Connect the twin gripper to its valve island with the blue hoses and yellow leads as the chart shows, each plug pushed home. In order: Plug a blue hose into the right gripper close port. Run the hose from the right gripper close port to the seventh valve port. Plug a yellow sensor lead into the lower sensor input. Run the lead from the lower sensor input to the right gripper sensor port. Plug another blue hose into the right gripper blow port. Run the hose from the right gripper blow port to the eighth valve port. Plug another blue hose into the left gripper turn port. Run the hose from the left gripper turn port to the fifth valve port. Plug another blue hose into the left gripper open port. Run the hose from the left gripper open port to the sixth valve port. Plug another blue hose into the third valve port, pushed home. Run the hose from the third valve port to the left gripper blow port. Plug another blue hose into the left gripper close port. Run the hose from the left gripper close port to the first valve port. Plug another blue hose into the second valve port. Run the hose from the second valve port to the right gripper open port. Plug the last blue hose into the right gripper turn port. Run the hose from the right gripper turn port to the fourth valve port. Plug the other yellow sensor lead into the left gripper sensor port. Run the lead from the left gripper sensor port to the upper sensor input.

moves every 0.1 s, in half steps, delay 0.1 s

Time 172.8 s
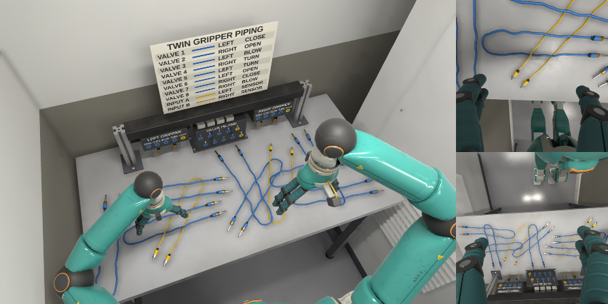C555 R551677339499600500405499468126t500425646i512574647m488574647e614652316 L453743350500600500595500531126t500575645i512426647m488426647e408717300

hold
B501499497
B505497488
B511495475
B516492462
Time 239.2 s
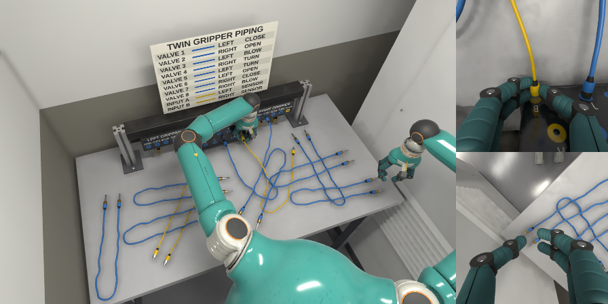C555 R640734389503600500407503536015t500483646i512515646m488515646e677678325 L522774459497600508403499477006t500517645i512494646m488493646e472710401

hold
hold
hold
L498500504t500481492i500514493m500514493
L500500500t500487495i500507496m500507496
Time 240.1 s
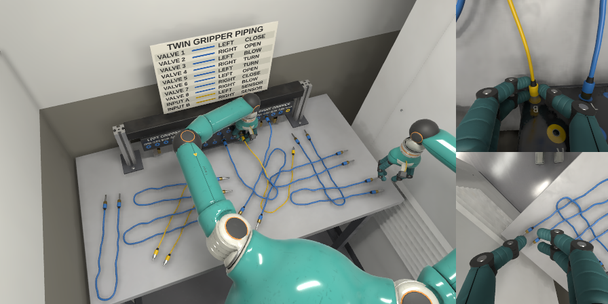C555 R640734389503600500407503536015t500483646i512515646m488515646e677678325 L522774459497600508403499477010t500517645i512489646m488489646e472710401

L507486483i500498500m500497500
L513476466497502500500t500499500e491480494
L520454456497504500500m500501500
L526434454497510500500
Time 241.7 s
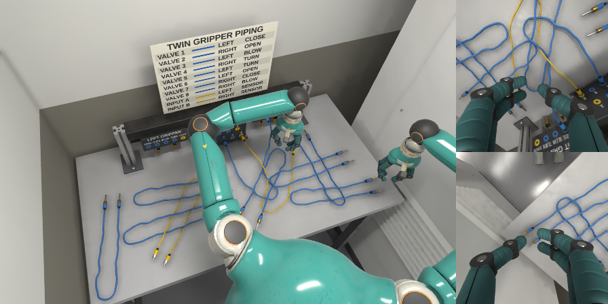C555 R640734389503600500407503536015t500483646i512515646m488515646e677678325 L555736422500600501406499534015t500517646i512484646m488485647e485694403

L500500500
hold
hold
B500500504
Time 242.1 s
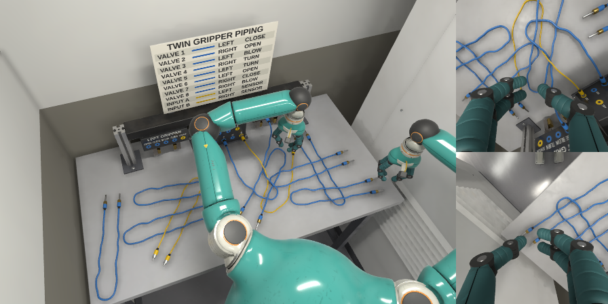C555 R640734389503600500407503536015t500483646i512515646m488515646e677678325 L556736421500600500406500535015t500517646i512484646m488485647e486694404

B501500512
B502500521
B502499530
B502499538
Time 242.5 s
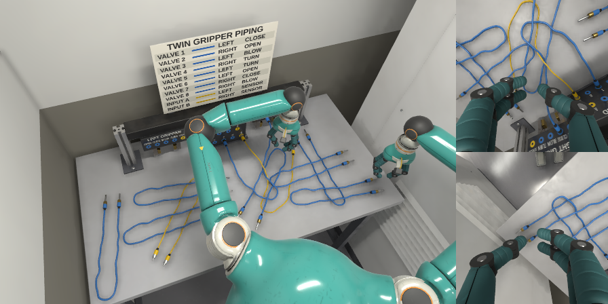C555 R634734395503600500405503530015t500483646i512515646m488515646e675678332 L549736422500600500404500530015t500517646i512484646m488485647e480694400

B503499545
B504499552
B504499559
B504499565
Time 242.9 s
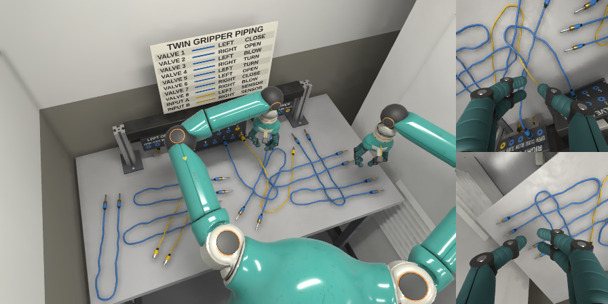C555 R618734407503600500401503515015t500483646i512515646m488515646e668678352 L529736421500600500401500514015t500517646i512484646m488485647e464694389

B505499570
B505499574
B505499578
B506499580
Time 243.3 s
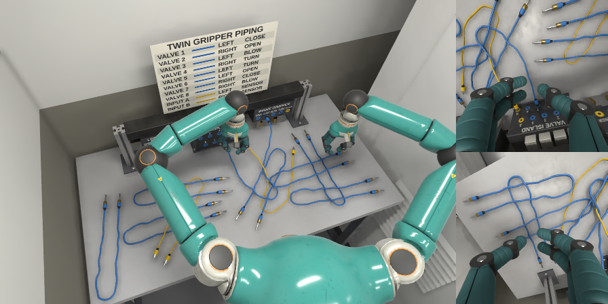C555 R591734420503600501400503493015t500483646i512515646m488515646e652678377 L502736414500600500400500492015t500517646i512484646m488485647e445694368

B506499582
B506499582
B505499583
B505499580
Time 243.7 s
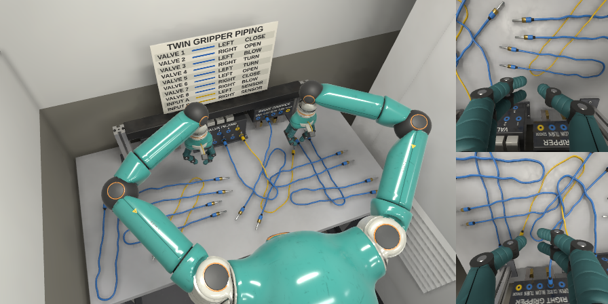C555 R559734428502600501405503469015t500483646i512515646m488515646e628678401 L473736400500600500405500468015t500517646i512484646m488485647e430694341

B505499579
B506499575
B505499572
L500500500 B505499567
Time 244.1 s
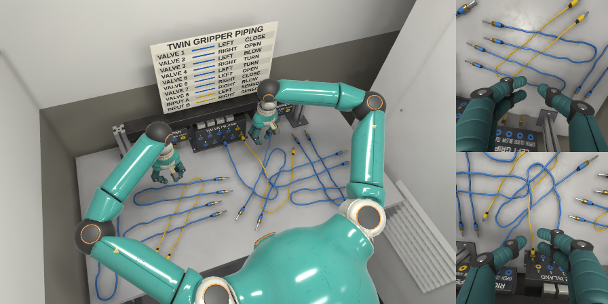C555 R531734428502600502413503450015t500483646i512515646m488515646e608678414 L453736383500600500414500449015t500517646i512484646m488485647e423694320

B504499561
B504499555
B503500548
B503500541
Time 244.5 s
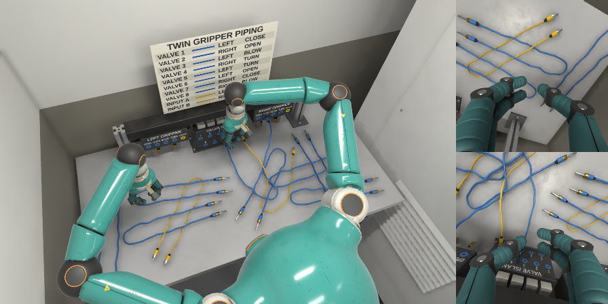C555 R507734423502600502424503435015t500483646i512515646m488515646e584678424 L439736365500600500424500435015t500517646i512484646m488485647e421694297

B502499532
B501499524
B501500516
hold
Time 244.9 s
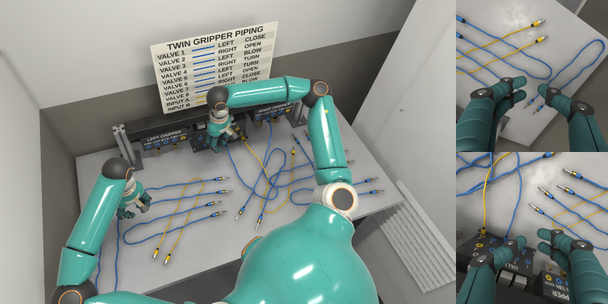C555 R495734419501600502430503428015t500483646i512515646m488515646e569678427 L433736354500600500431500428015t500517646i512484646m488485647e421694283

hold
hold
hold
hold
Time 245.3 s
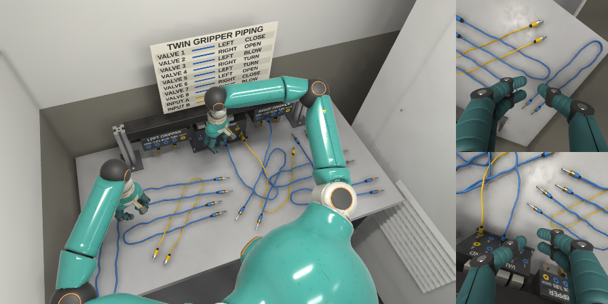C555 R495734419501600502430503428015t500483646i512515646m488515646e569678427 L433736354500600500431500428015t500517646i512484646m488485647e421694283

hold
R520502508500504500500
R546502516500508500500
R572502525500512500500
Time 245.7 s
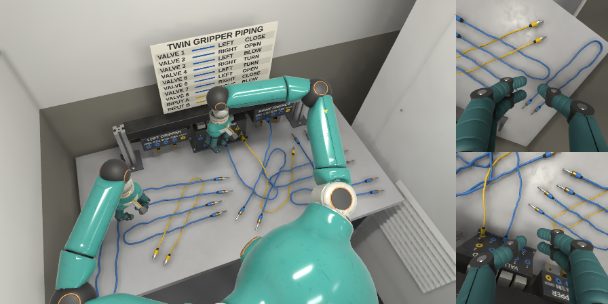C555 R498734420501600502429503430015t500483646i512515646m488515646e571679428 L432736354500600500431500428015t500517646i512484646m488485647e421694283

R589504532500518500500
R603504537498524501500
R611504539497530500500e613514491
R612504541499534498500
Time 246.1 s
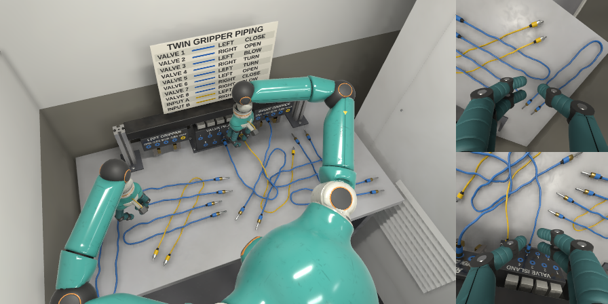C555 R518735427501600502419501441015t500483646i512515646m488515646e590681429 L433736354500600500431500428015t500517646i512484646m488485647e421694283

R613504542500536500500
R613506542500536500500
R612508541499536498500
R611518539499538498500
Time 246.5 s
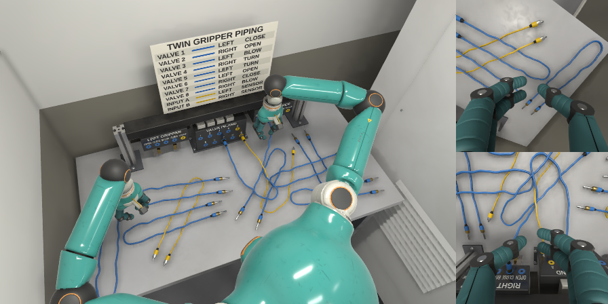C555 R543736436501600501406501465015t500483646i512515646m488515646e613686424 L433736354500600500431500428015t500517646i512484646m488485647e421694283

R605532538500540500500
R595556533500538500500
R581576528500536500500e555528461
R559594522500532500500e538522471
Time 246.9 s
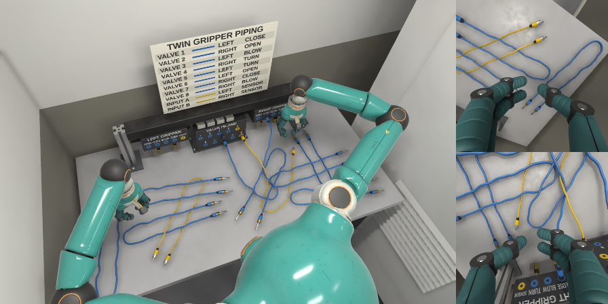C555 R567748445500600500400500496015t500483646i512515646m488515646e634694412 L433736354500600500431500428015t500517646i512484646m488485647e421694283

R538606515500530500500t500496499i500504500m500504500e518510484
R523602508502524499500t500494499i500506500m500506500e507504495
R512590504500518500500t500495500
R506568501501510502500
